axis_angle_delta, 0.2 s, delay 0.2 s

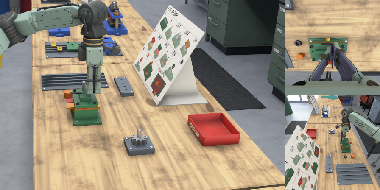R 684 11 99, 0 0 -100, -10 -100 0, 5. Base. Camera 388 -1304 668, 31 86 -40, 95 -32 4

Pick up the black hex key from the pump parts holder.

position: 0.0 0.1 -0.7; rotation: 0.88 0.48 0.05 0.5; gripper: 2.0
base: 0.0 0.0 0.0
